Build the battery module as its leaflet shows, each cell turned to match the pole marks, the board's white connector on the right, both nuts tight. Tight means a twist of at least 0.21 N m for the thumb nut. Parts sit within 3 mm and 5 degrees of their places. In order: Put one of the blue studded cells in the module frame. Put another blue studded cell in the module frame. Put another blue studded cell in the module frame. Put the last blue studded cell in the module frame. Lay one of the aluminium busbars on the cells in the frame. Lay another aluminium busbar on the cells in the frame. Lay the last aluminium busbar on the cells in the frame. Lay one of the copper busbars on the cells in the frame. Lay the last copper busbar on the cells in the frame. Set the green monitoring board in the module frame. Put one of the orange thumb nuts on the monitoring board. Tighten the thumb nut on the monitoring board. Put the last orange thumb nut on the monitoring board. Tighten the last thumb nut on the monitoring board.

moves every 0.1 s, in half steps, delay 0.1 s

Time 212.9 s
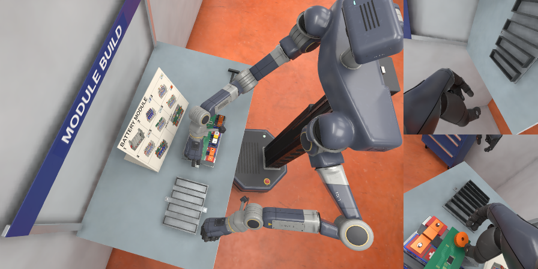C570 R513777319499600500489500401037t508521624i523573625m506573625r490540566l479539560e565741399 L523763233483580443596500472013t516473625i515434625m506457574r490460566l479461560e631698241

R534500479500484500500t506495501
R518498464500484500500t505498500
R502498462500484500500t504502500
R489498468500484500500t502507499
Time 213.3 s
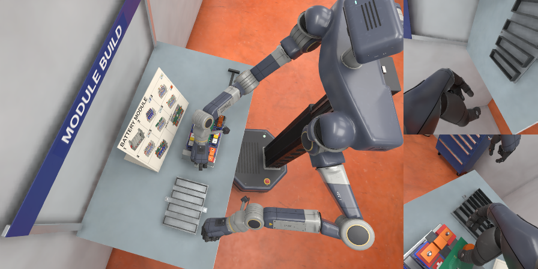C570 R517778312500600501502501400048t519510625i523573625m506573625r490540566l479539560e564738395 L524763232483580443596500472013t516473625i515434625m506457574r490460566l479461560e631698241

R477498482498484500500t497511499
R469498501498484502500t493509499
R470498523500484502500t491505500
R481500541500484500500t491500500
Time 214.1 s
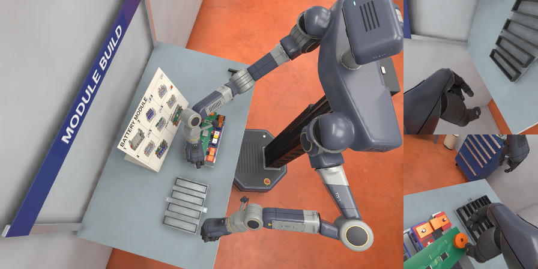C570 R512777318499600500524500403033t507525623i523573625m506573625r490540566l479539560e559733394 L523763232483580443596500472013t516473625i515434625m506457574r490460566l479461560e631698241

Rt507493501
Rt504500500
Rt502503500
R500498502
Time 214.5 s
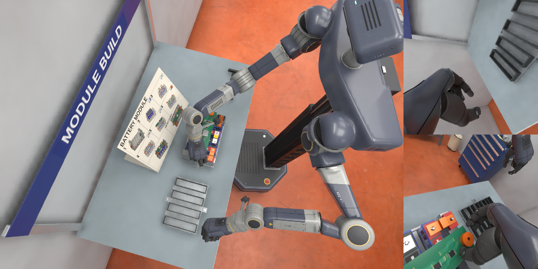C570 R514778319499600500526500403040t514517625i523573625m506573625r490540566l479539560e560735396 L524763232483580443596500472013t516473625i515434625m506457574r490460566l479461560e631698241

hold
R501496504
hold
R502498502
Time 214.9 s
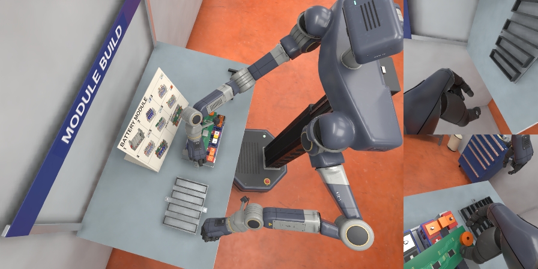C570 R514777319499600500526500403038t515520625i523573625m506573625r490540566l479539560e560735396 L524763232483580443596500472013t516473625i515434625m506457574r490460566l479461560e631698241

hold
hold
R517498497
R528498490
R528500476
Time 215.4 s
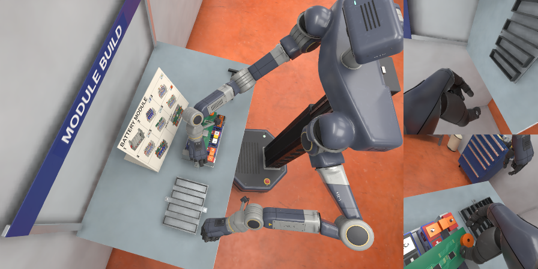C570 R516778318499600500526500403041t514517625i523573625m506573625r490540566l479539560e561736396 L524763232483580443596500472013t516473625i515434625m506457574r490460566l479461560e631698241

R518498462t501504499
R501498458t501508499
R484498463t498513499
R470496483t492514498
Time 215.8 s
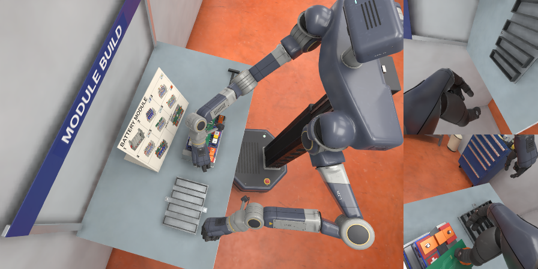C570 R518778312500600501525501403044t524514625i523573625m506573625r490540566l479539560e561734392 L524763233483580443596500472013t516473625i515434625m506457574r490460566l479461560e631698241

R461496506t488511499
R467498531t488502499
R484500546500498500500t494497500
R507500546t498495501e500520535
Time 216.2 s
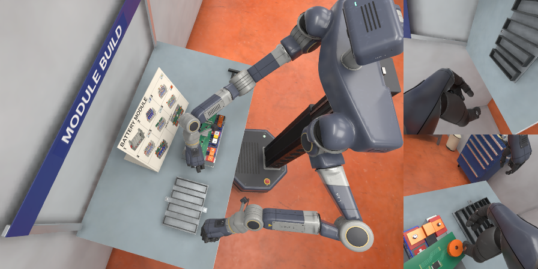C570 R511778313500600500526500403028t512530622i523573625m506573625r490540566l479539560e558729390 L523764232483580443596500472013t516473625i515434625m506457574r490460566l479461560e631698241

R524498536t501492502
R540498517t503493502
R546498505t505495501
R530498525t504497500
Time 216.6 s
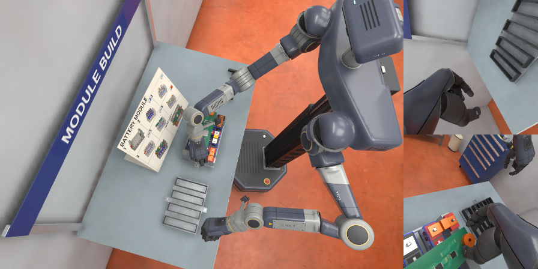C570 R517778320499600500526500403038t511520624i523573625m506573625r490540566l479539560e560735397 L524763233483580443596500472013t516473625i515434625m506457574r490460566l479461560e631698241

R506500552t503500500
R474500532
R452498498t501501500
R437498486t500501500
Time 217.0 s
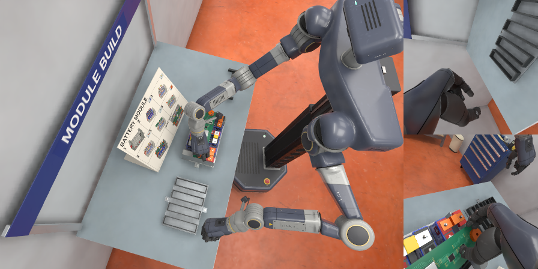C570 R516778325500600500527500404041t515519624i523573625m507577626r490540566l479539560e562739401 L524763232483580443596500472013t516473625i515434625m506457574r490460566l479461560e631698241

R439500488
R472498471
R515496456i499494500
R540496476i500499500
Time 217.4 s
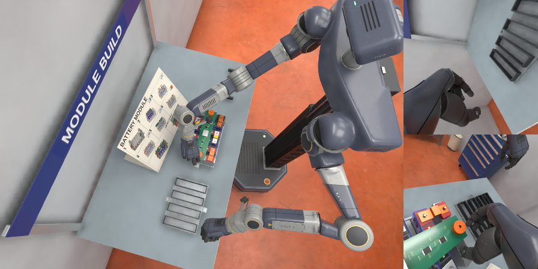C570 R508778318500600501526500403038t515520624i523573625m506573625r490540566l479539560e556728392 L523763232483580443596500472013t516473625i515434625m506457574r490460566l479461560e631698241

R545496509
R546498516
R547500510
R529500531
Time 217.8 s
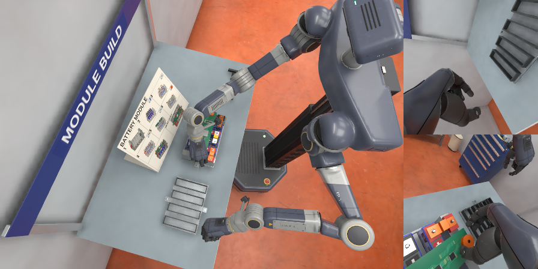C570 R517777319499600500526500403039t514519625i524573625m506573625r490540566l479539560e560735396 L524763232483580443596500472013t516473625i515434625m506457574r490460566l479461560e631698241

R505500554
R474498532
R454498496
R437498486m500498500
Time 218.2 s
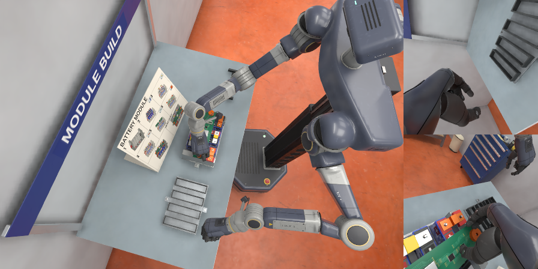C570 R514777324500600500527500404040t515520624i524573625m507578626r490540566l479539560e560736399 L524763232483580443596500472013t516473625i515434625m506457574r490460566l479461560e631698241

R437500488m499494499
R472500471
R515498458i499495500m500499500
R540496478i500499500m500501500
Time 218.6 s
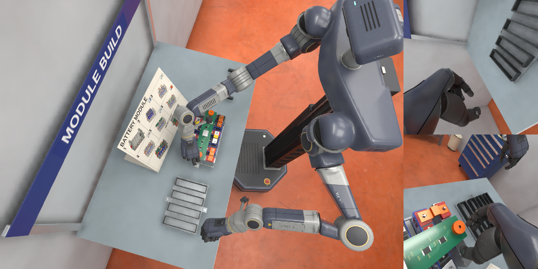C570 R507778319500600501526500404038t515520624i524574625m506572625r490540566l479539560e556728393 L523764232483580443596500472013t516473625i515434625m506457574r490460566l479461560e631698241

R543496509
R524500524
R507504521
R498504512
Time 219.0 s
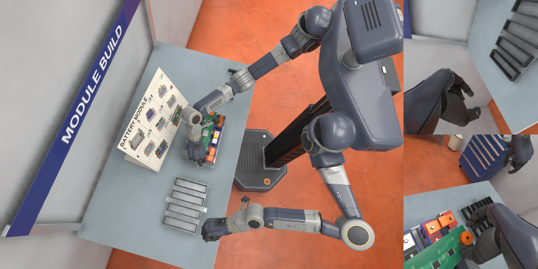C570 R513778321499600500526501403038t515520624i524573625m506573625r490540566l479539560e560734396 L524763232483580443596500472013t516473625i515434625m506457574r490460566l479461560e631698241

hold
hold
hold
hold
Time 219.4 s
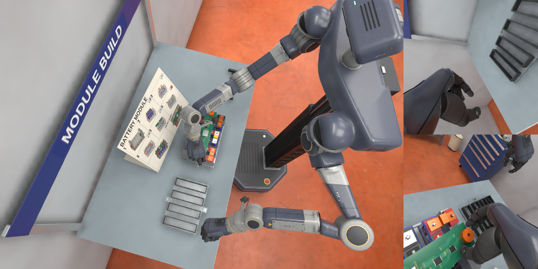C570 R513778321500600500526501403038t515520624i524573625m506574625r490540566l479539560e560734396 L524763232483580443596500472013t516473625i515434625m506457574r490460566l479461560e631698241

hold
hold
R504500503
hold
R504498503
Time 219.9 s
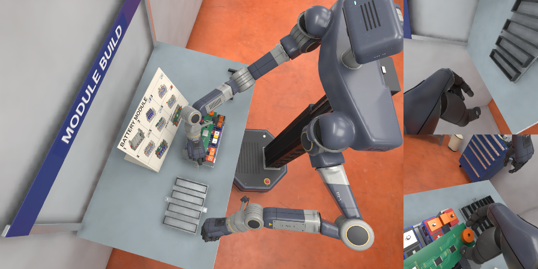C570 R513778321500600500526500403038t515520624i524573625m506574625r490540566l479539560e560735396 L524763232483580443596500472013t516473625i515434625m506457574r490460566l479461560e631698241

hold
hold
Rt500505500i500495500m500495500
hold
Rt500505500i500495500m500495500
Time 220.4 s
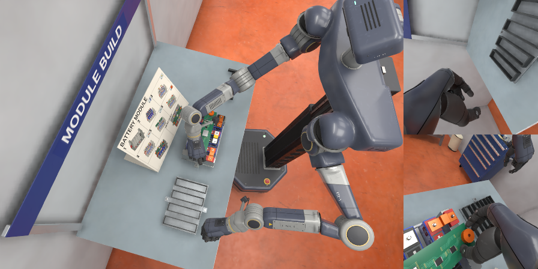C570 R513778321500600500526501403033t515522624i524570626m506571625r490540566l479539560e560735396 L524763232483580443596500472013t516473625i515434625m506457574r490460566l479461560e631698241

Rt500505500i500495500m500495500
Rt500504500i500495500m500495500
Rt500505500i500494500m500495500
Rt500502500i500499500m501500500
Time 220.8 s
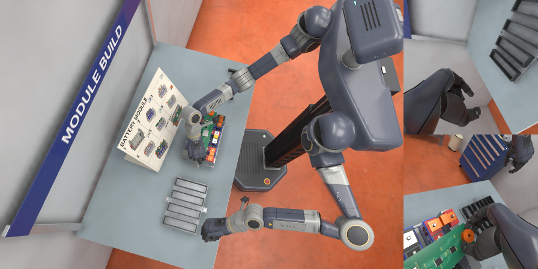C570 R513778321500600500526500403022t515528625i524565626m506565626r490540566l479539560e560735396 L524763232483580443596500472013t516473625i515434625m506457574r490460566l479461560e631698241

Rt501514496i499493498m500493497r500500499l500500499
Rt503529489i498486495m499486494r500500497l500500497
Rt505539482i497480492m499481491l501500497
Rt504537482r500500497
Rt504537482i496479492m499480491r500500497l501501498
Rl501501498
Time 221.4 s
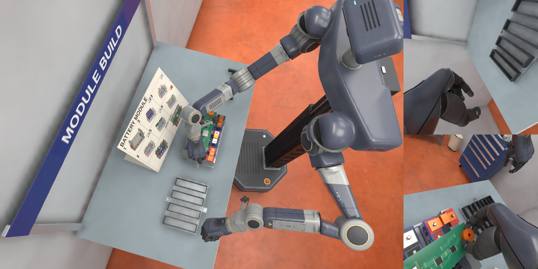C570 R513778321500600500526501403017t515531624i525563625m506564625r490540562l479539556e560735396 L524763232483580443596500472013t516473625i515434625m506457574r490460566l479461560e631698241

Rm500481491r500500497l500500498
Rt505537482l500500498
Rr500501497l500500498
R504498503500502500500
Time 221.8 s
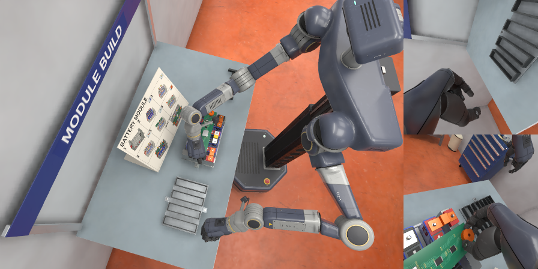C570 R513778321500600500526500403017t515531624i525563625m506563625r491540559l479540554e560735396 L524763232483580443596500472013t516473625i515434625m506457574r490460566l479461560e631698241

R504498503500508500500l500501498
R504498503500518500500r499501499
R504498503500530500500
R504498503500538502500
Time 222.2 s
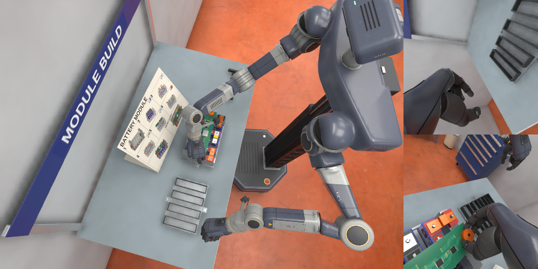C570 R513778321500600500519501402017t514531624i526562625m507563625r490541557l479541552e561736397 L524763232483580443596500472013t516473625i515434625m506457574r490460566l479461560e631698241

R502498502500542502500t508538482r500501499l500501499
R502498502500544500500
R502498502500544500500
R502498502500544500500e518516511
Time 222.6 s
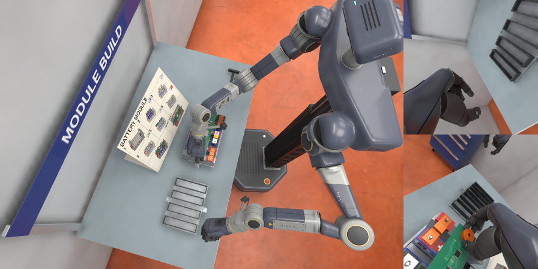C570 R513778321500600501488501401017t514531624i526562625m507563625r490542556l478542551e566743401 L524763232483580443596500472013t516473625i515434625m506457574r490460566l479461560e631698241

R502498502500544500500
R502498502500542500500
R502498502500542500500
R500498502500544500500t509538481i494479491r500501500
